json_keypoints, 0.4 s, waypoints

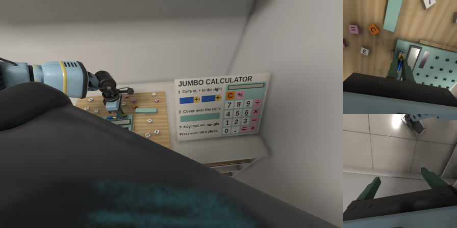R 40 -337 445, 1 0 -100, 62 79 0, 110. L 378 464 858, 1 -1 -100, -85 -53 0, 13. Base. Head 26 52. Camera 97 33 1424, 55 27 -79, 44 -90 0
{"right": {"points": [39.5, -337.6, 564.7, 0.0, -388.5, 444.4, 80.5, -286.4, 445.0]}, "left": {"points": [377.6, 465.1, 978.5, 364.6, 455.1, 858.5, 392.4, 472.4, 858.5]}, "base": [0.0, 0.0, 0.000], "head": [0.453, 0.909]}

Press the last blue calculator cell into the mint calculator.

{"right": {"points": [39.5, -337.7, 564.7, -0.1, -388.6, 444.4, 80.4, -286.5, 445.0]}, "left": {"points": [377.3, 465.8, 972.4, 369.7, 459.2, 852.5, 386.6, 469.8, 852.5]}, "base": [0.0, 0.1, 0.000], "head": [0.450, 0.907]}
